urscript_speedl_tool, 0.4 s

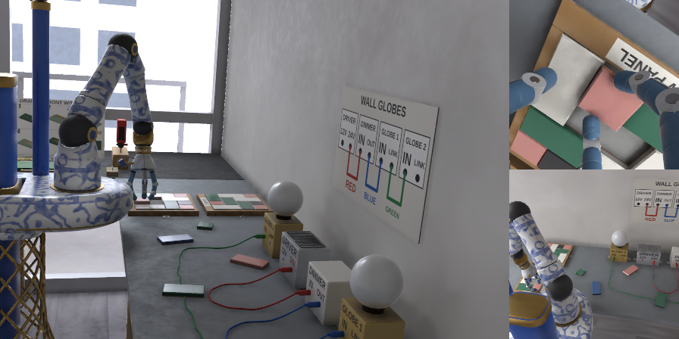R -359 583 2058, 8 96 -27, -25 28 93, 54, tips 0 -45 147, 28 13 150, -27 12 150. Base. Camera 638, 2 22 98, 100 -8 0

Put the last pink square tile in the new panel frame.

speedl(in_tool([0.003, 0.008, 0.022, 0.00, 0.00, 0.00]), a=5)
rq_move(184)
set_thumb([0.000, 0.000, 0.000])
set_index([0.000, 0.000, 0.000])
set_middle([0.000, 0.000, 0.000])
set_base([0.000, 0.000, 0.000])
